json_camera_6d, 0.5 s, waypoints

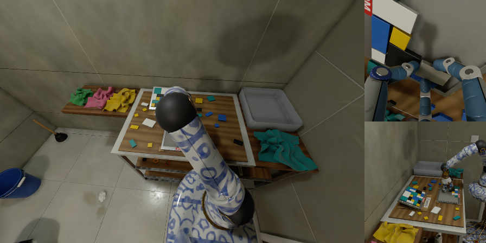R 71 68 768, 24 70 68, 15 -71 69, 26, tips 0 -19 146, 20 11 147, -18 10 146. Base. Head 6 53. Camera 703, 0 -60 -80
{"arm": {"position": [0.071, 0.068, 0.768], "rotation": [-0.960, 0.061, 0.272, 0.149, -0.713, 0.685], "gripper": 0.026, "thumb": [0.000, -0.019, 0.146], "index": [0.020, 0.011, 0.147], "middle": [-0.018, 0.010, 0.146]}, "base": [0.000, 0.000, 0.000], "head": [0.105, 0.922]}

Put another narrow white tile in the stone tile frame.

{"arm": {"position": [0.074, 0.071, 0.768], "rotation": [-0.961, 0.060, 0.271, 0.149, -0.713, 0.685], "gripper": 0.011, "thumb": [0.000, -0.016, 0.145], "index": [0.012, 0.008, 0.143], "middle": [-0.009, 0.008, 0.143]}, "base": [0.000, 0.000, 0.000], "head": [0.105, 0.922]}
